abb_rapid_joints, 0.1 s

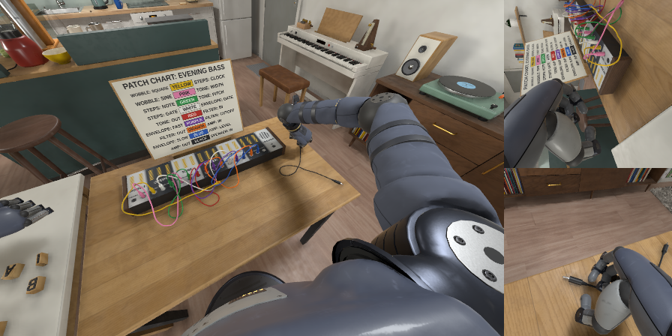R joints 87 43 -117 65 -109 80 -14, 609 -473 46, 38 -10 -92, -61 -77 -17, 11, tips 17 29 106, 18 65 108, 6 44 74, -10 40 66, -21 39 59. L joints 2 102 -27 105 -18 24 42, 507 438 176, 70 12 -71, -18 98 -1, 11, tips 17 -28 106, 17 -65 108, 6 -44 74, -10 -40 66, -22 -40 60. Torso joints 660. Base. Camera 120 -29 605, 58 -24 -78, -38 -93 0
T_ROB_R: MoveAbsJ [86.9,43.3,-117.2,65.1,-108.7,80.4,-13.5], vmax, fine, tool0;
T_ROB_R: g_MoveTo 10.9;
T_ROB_R: Set_thumb [17.3,28.5,106.5];
T_ROB_R: Set_index [17.6,65.3,107.8];
T_ROB_R: Set_middle [6.3,43.6,74.2];
T_ROB_R: Set_ring [-10.1,40.1,65.7];
T_ROB_R: Set_little [-21.5,38.8,59.1];
T_ROB_L: MoveAbsJ [2.1,102.1,-26.9,104.9,-18.2,23.8,42.1], vmax, fine, tool0;
T_ROB_L: g_MoveTo 11.0;
T_ROB_L: Set_thumb [17.2,-28.5,106.1];
T_ROB_L: Set_index [17.4,-65.4,107.6];
T_ROB_L: Set_middle [6.4,-43.6,74.3];
T_ROB_L: Set_ring [-9.6,-40.3,66.2];
T_ROB_L: Set_little [-21.7,-39.5,59.6];
Set_torso [659.6];
Set_base [0.0,0.0,0.0];

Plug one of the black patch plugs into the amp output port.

T_ROB_R: MoveAbsJ [85.1,39.4,-120.7,62.5,-113.9,81.4,-14.2], vmax, fine, tool0;
T_ROB_R: g_MoveTo 11.3;
T_ROB_R: Set_thumb [17.1,28.0,106.3];
T_ROB_R: Set_index [17.6,64.9,107.7];
T_ROB_R: Set_middle [6.3,43.7,74.4];
T_ROB_R: Set_little [-20.7,39.1,58.6];
T_ROB_L: MoveAbsJ [2.2,102.1,-27.0,105.0,-18.1,23.8,42.1], vmax, fine, tool0;
T_ROB_L: g_MoveTo 11.4;
T_ROB_L: Set_thumb [17.7,-27.7,106.5];
T_ROB_L: Set_index [16.8,-65.5,107.6];
T_ROB_L: Set_middle [6.4,-43.7,73.7];
T_ROB_L: Set_little [-21.6,-39.5,59.7];
